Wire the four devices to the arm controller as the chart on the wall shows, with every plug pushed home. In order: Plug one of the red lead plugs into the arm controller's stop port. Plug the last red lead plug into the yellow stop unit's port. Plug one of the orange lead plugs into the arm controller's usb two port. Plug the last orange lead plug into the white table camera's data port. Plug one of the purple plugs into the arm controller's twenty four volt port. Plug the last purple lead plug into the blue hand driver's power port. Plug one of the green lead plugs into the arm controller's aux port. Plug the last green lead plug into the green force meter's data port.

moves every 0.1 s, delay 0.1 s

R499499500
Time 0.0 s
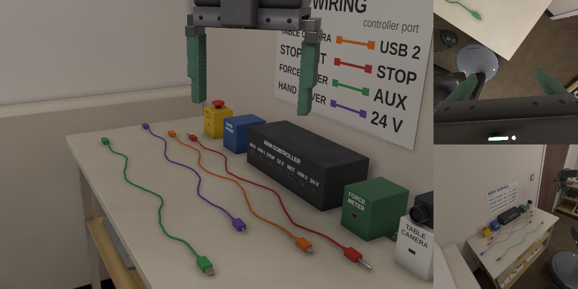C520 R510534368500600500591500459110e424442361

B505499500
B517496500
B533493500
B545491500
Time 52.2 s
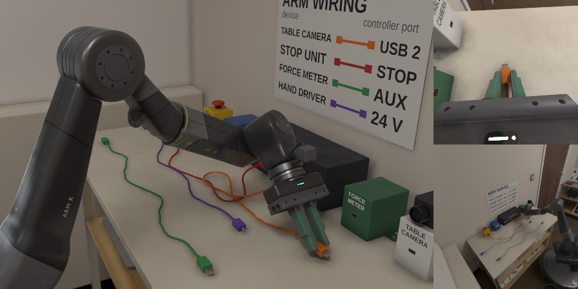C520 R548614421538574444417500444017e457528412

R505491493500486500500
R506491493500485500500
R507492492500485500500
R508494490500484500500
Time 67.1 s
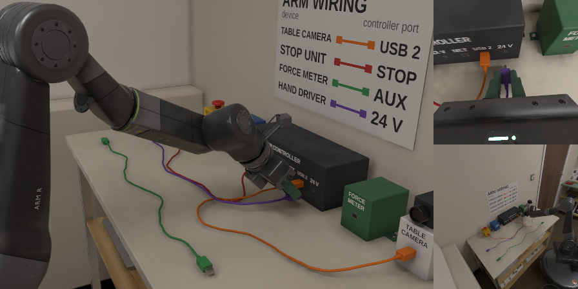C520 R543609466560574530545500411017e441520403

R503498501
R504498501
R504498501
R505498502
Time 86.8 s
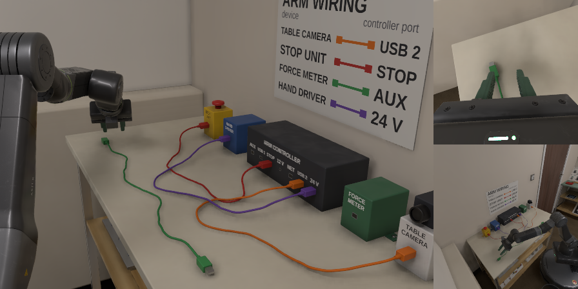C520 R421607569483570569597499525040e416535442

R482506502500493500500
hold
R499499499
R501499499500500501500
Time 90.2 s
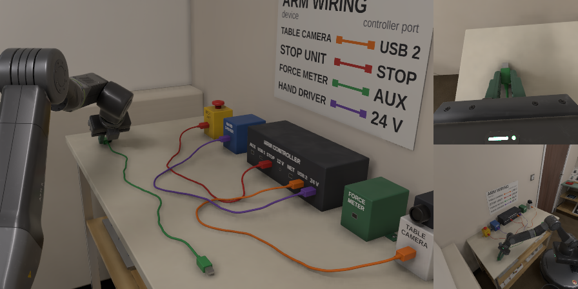C520 R416617573467570563588500547017e418541450

R519480489500511500500
R523477486500513500500
R527478484500514500500
R530481482500515500500
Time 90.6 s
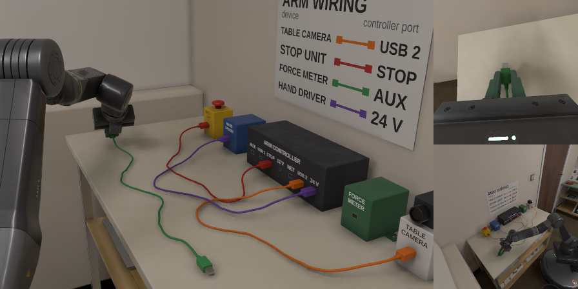C520 R424608568478570568595500531017e419534441

R535487479500517500500
R539492476500518499500
R542496474500519499500
R543498473500519500500
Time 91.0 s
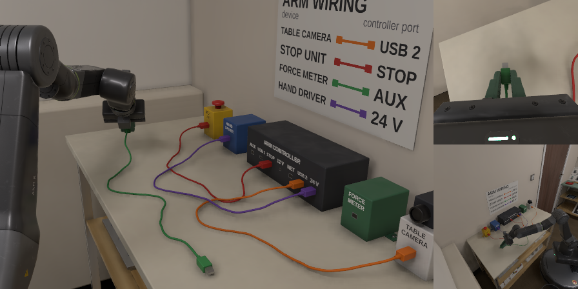C520 R441603559496570571600500505017e421529432

R542499473500519500500
R543499473500519499500
R542499473500519499500
R542500473500519500500
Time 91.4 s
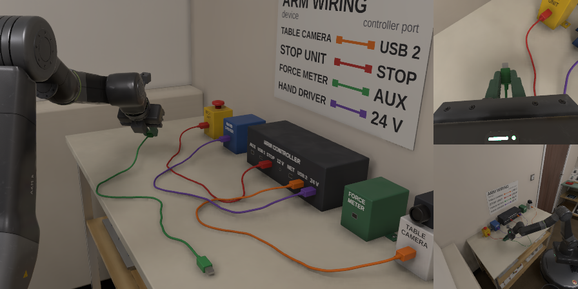C520 R457603548514570570598500480017e422526427

R542499473500519500500
R542499472500519500500
R542499472500519500500
R542499472500520500500
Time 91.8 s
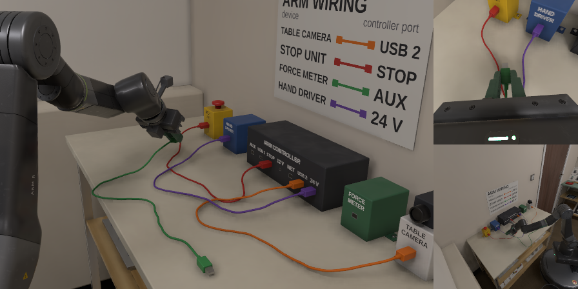C520 R476603537533571563588500453017e425524422

R542499471500520499500
R542500472500519499500
R540502477500518500500
R536506485500517500500
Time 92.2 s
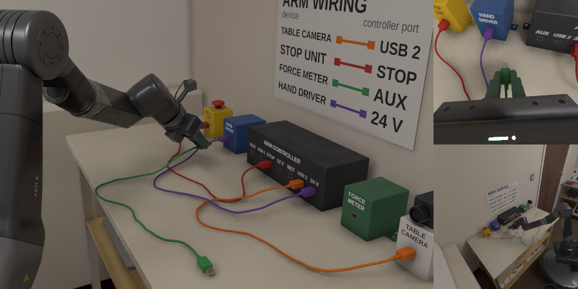C520 R495603524550570550570500429017e429524420

R531510494500515500500
R527513501500513500500
R521512504500511499500
R515509505500508499500
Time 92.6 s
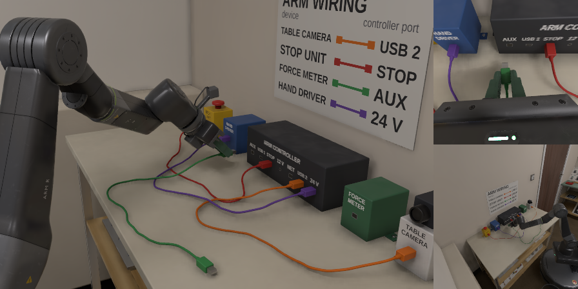C520 R510608521560571537552500414017e434528427

R508505503
R502501500500501500500
hold
hold
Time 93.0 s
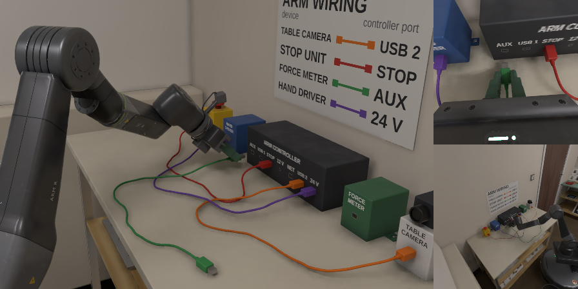C520 R514610523563570532545500411017e437531432

hold
hold
R499500500
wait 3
R500499500
R502498500
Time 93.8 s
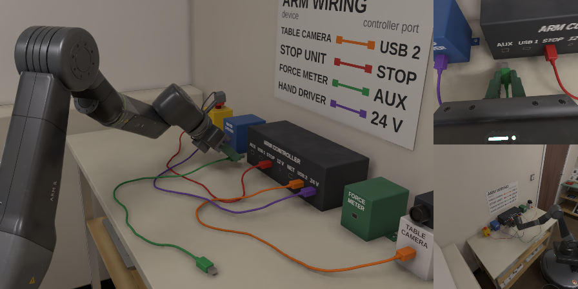C520 R514611523563571532545500411017e437531432

R504497500
R505497500
R504497501
R504497501
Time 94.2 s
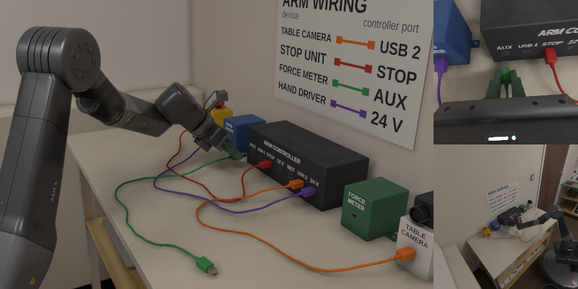C520 R515610523563571532545500411017e437531432

R504497501
R504497501
R504498501
R504499501
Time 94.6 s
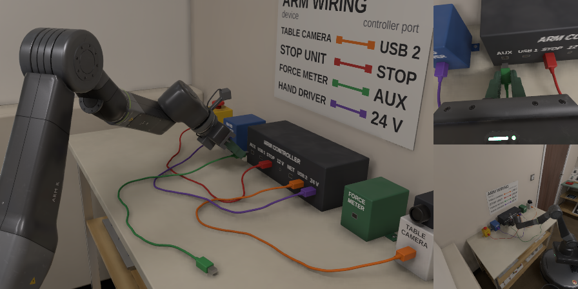C520 R517609524563571532545500411017e438532433

R504499501501500500500
R504499501
R504500501
R504500501
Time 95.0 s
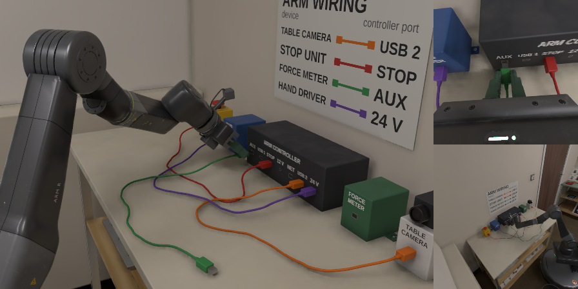C520 R519609525563570532545500411017e439532434

R504500501
R504500501
R505500502
R505500502
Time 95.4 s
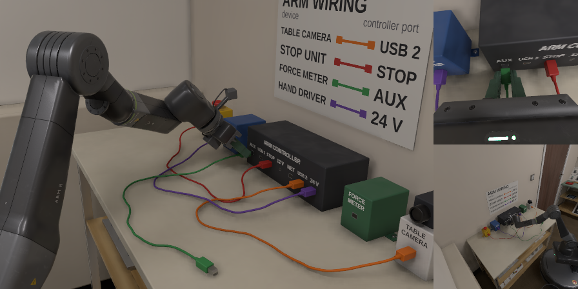C520 R521609526563570533545500411017e440533434

R505500502
R506500502
R507500502
R508500503
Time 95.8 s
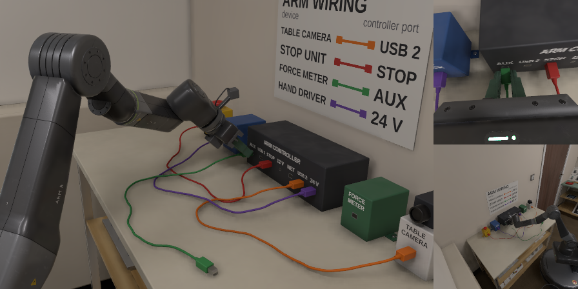C520 R522609527563571532545500411017e441534436

R507500502
hold
R501500500500500500500
R501500499
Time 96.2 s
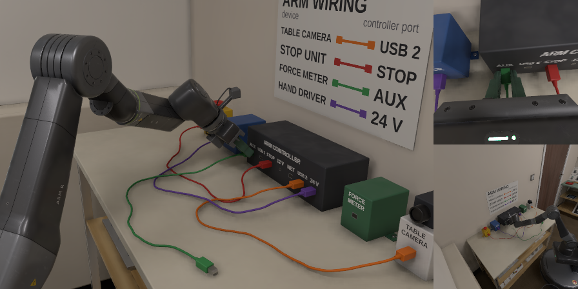C520 R522609527563571532545500411017e441534436

R501500499
hold
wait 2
R501500499501501499500
hold
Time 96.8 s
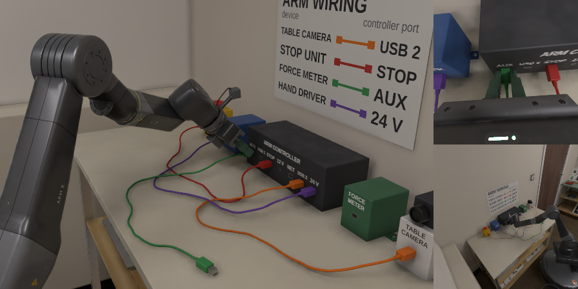C520 R522609527563571532545500411017e441534436

hold
R500499499
hold
hold
hold
R500499499500500500523
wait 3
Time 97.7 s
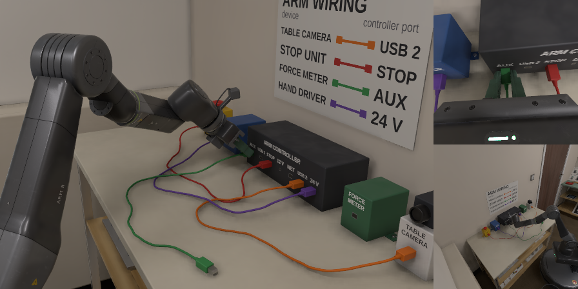C520 R522609527563570532545500411017e441534436

hold
hold
R499499499
R493494496500503500500
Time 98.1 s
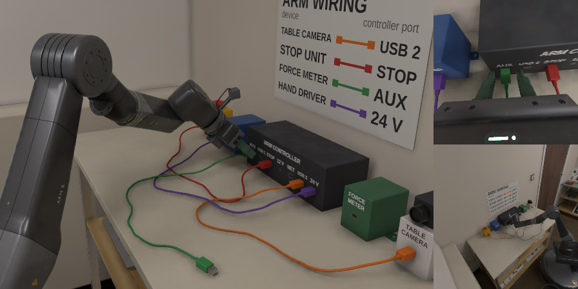C520 R523609527563570532545500411040e441534435

R486488491500506500500
R479482482500510501500
R474479474500514501500
R476483462500516501500
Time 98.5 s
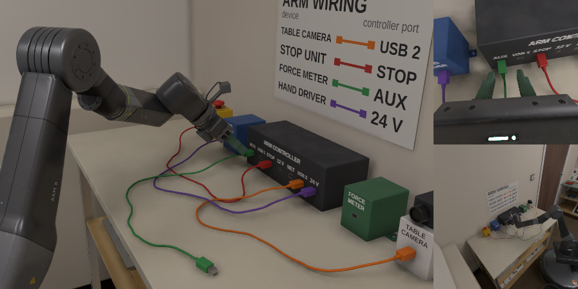C520 R514602519567571523531501405040e435529430

R482492451500517501500
R487497445500518501500
R488500443500518501500
R489502442500517501500
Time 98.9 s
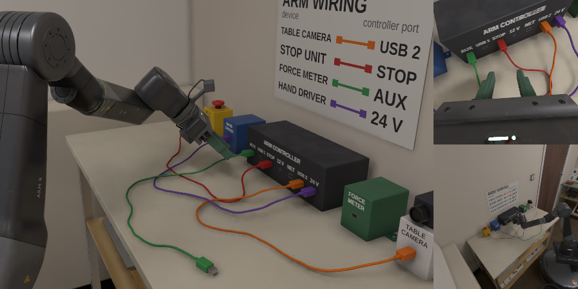C520 R507600497570572505505502400040e429523418

R490503442500517501500
R490503442499518501500
R489502442499518501500
R488502442500518501500
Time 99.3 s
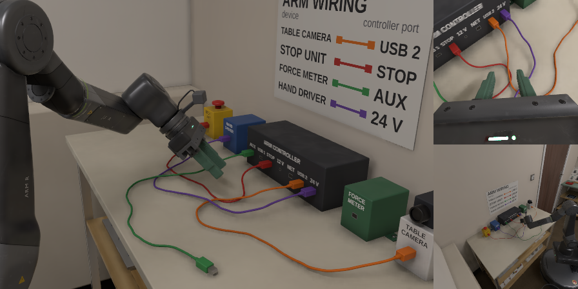C520 R503601471568572487480502402040e426519406

R488502441500518502500
R489503442500518502500
R488503442500518501500
R488504444500517501500
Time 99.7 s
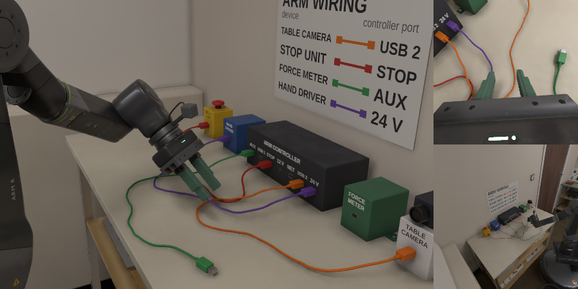C520 R499602449562574473457502410040e423516397

R489507446500516501500
R489510450499516501500
R490512455499515501500
R492512464500512501500
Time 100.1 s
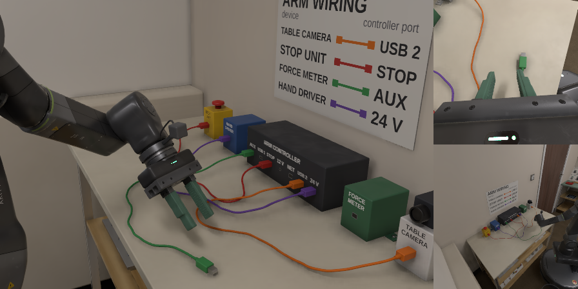C520 R494606426553574459437501422040e420515387

R494509474500509501500
R496506485
hold
R500500500500501500500
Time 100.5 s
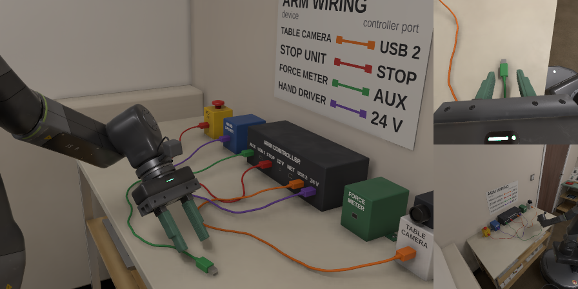C520 R492609417547575453429501429040e418515383

hold
R500500500
R502504498
R505509496500501500500
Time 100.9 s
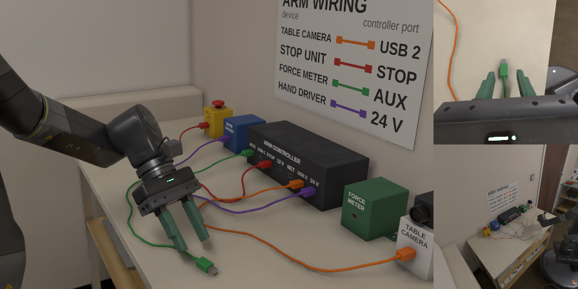C520 R492610416547575453428501430040e419515384

R507512495499502500500
R507513495499502500500
R507512496500502501500
R506510496
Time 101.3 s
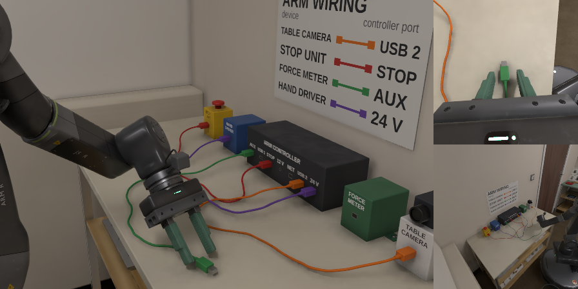C520 R495616414545575451426500432040e422515389

R504506497500501500500
R501502499
hold
hold
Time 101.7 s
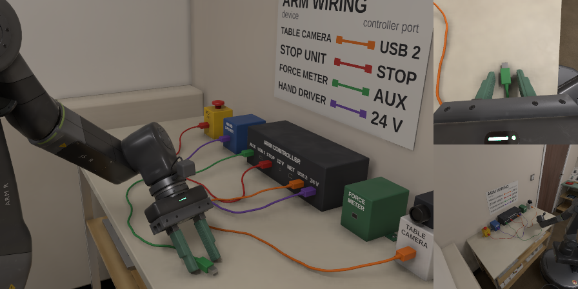C520 R496617414544575450426500433040e423516391

R500500500500500500460
hold
hold
hold
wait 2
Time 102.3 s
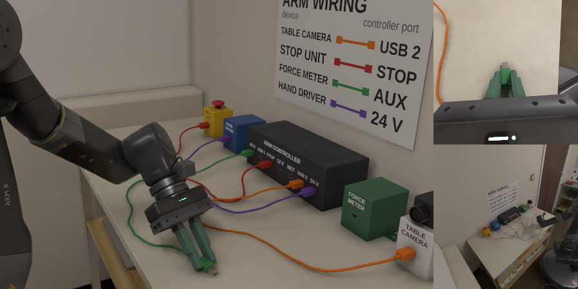C520 R496617414544575450426500433017e424516391

R500499500
R503496501500497500500
R507492503500494500500
R512488504500491500500
R516485505500489499500
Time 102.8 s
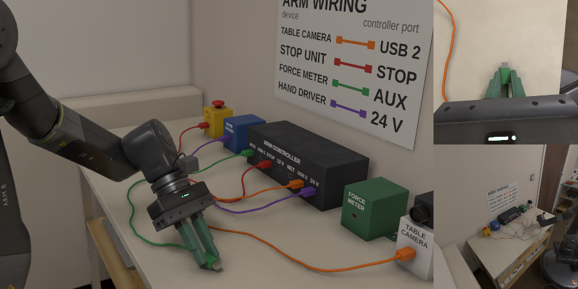C520 R499615415547575453430499429017e423515389

R517483505500487499500
R516483505500487500500
R518484506500487500500
R520486508500486500500
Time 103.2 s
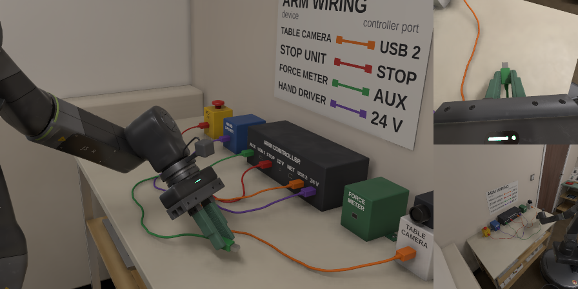C520 R507607417556575465447500415017e420515384

R523491509500485500500
R526495509500484499500
R528499510501483499500
R529502511501483500500
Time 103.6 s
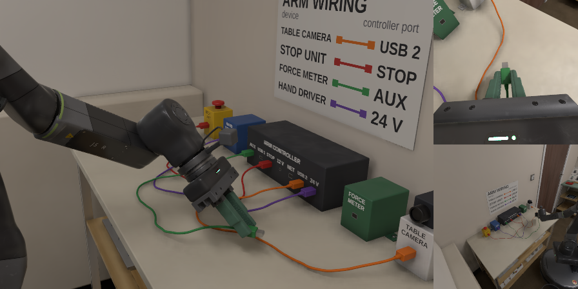C520 R517604421562575477466500406017e420515384

R530503511500483500500
R530503511500483499500
R529504511500483499500
R529504511500482500500
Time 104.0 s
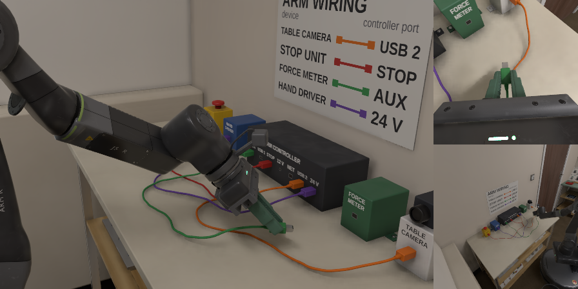C520 R532606427566575497495500400017e427516388

R530503511500482500500
R529503511501483500500
R528503511501483500500
R527503511500484499500
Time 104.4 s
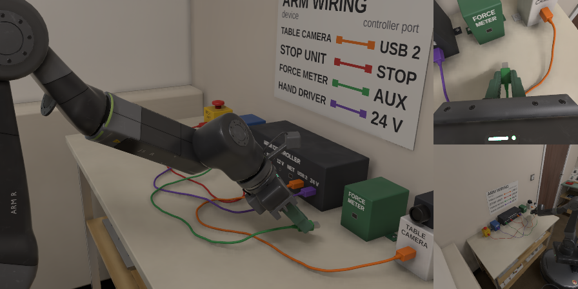C520 R546608432564575515522501402017e436517392

R524503511499485499500
R520503511500486500500
R515503509500489500500
R511502507500492500500
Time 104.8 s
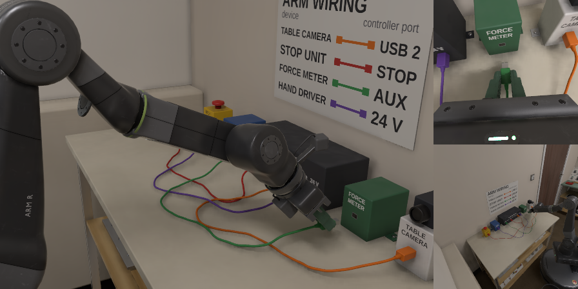C520 R555610436561575527540501408017e442519394

R506500505500495500500
hold
hold
hold
hold
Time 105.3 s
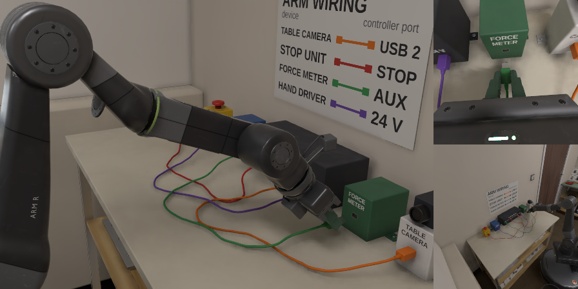C520 R557610438559575530545500411017e446520396

hold
R498499500
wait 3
R501499500
R503498501
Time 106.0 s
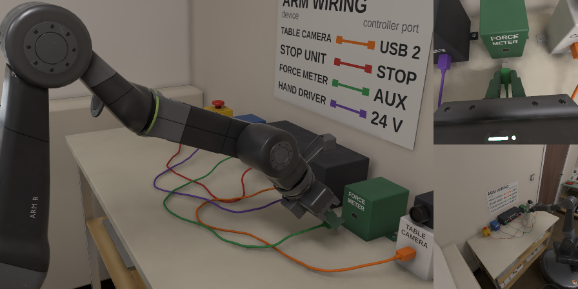C520 R557610438559575530545500411017e446520396

R504498501
R504498501
R503498501
R503497501
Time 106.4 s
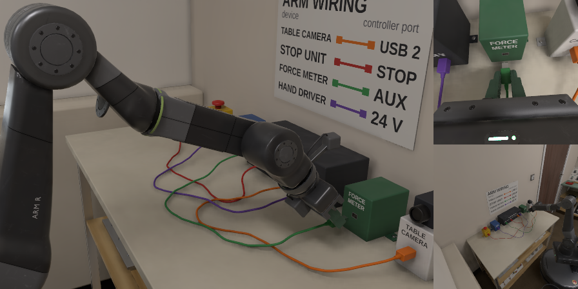C520 R559609438559575530545500411017e447521396

R504497501
R504498501
R504499501
R503500501
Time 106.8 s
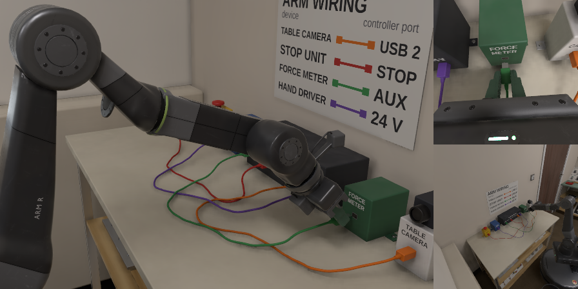C520 R561609439559575530545500411017e448521397

R503500501
R504500502
R504500502
R503500502
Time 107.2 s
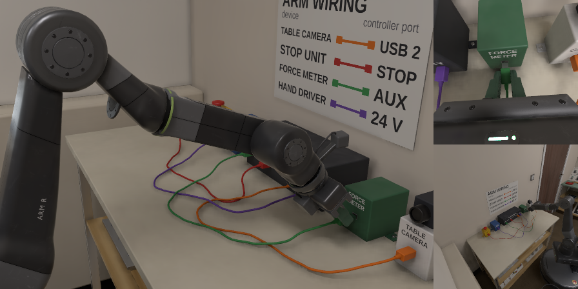C520 R563609440559575530545500411017e450522398

R503500502
R503500502
R504500502
R505500503
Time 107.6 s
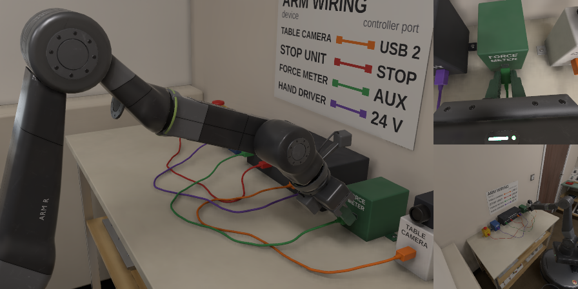C520 R565609440559575530545500411017e452522398

R505500503
R506500503
R507500503500500499500
R506500503
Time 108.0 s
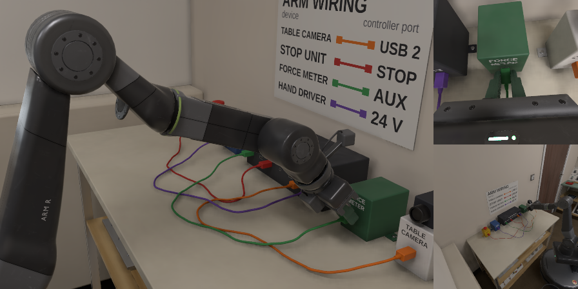C520 R566609441559575530545500411017e453523399

R505500503
hold
hold
R502500501
R499500499
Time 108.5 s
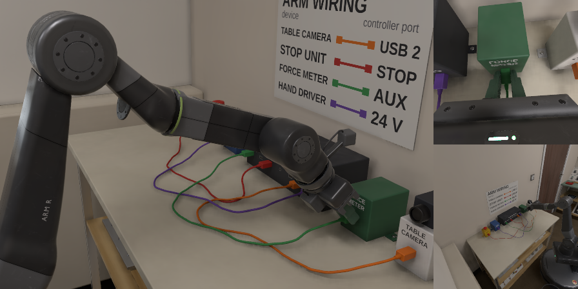C520 R566609441559575530545500411017e453523399

R498499499
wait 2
R498499499500500500540
R498499499500500500540
R498499499500500500540
